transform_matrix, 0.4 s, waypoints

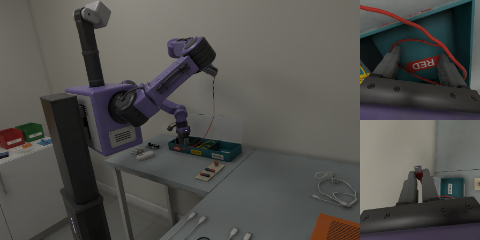R 546 -191 462, 62 -49 -61, -78 -36 -51, 14. L 556 112 17, 1 1 -100, 28 96 1, 71. Base. Camera -336 -1012 573, 60 76 -26, 76 -64 -12
right matrix: -0.027 -0.782 0.623 0.546 -0.795 -0.361 -0.488 -0.191 0.606 -0.509 -0.611 0.462; gripper: 0.014
left matrix: -0.961 0.275 0.005 0.556 0.275 0.961 0.005 0.112 -0.003 0.007 -1.000 0.017; gripper: 0.071
base: 0.000 0.000 0.000

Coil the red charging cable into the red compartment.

right gripper: 0.000
left matrix: -1.000 0.009 0.000 0.555 0.009 1.000 -0.004 0.113 0.000 -0.004 -1.000 0.018; gripper: 0.028
